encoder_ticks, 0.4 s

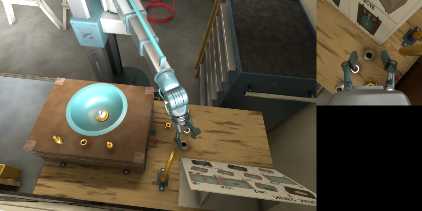R joints 60 85 129 130 6 -56 166, 480 -708 82, 32 -38 -87, -75 -66 1, 64. Torso joints 632. Camera 362 -970 823, -3 49 -87, 99 11 3
2733,3014,129,130,2122,1416,3942,64,632

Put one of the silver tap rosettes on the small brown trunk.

2733,3000,130,130,2123,1431,3940,64,632
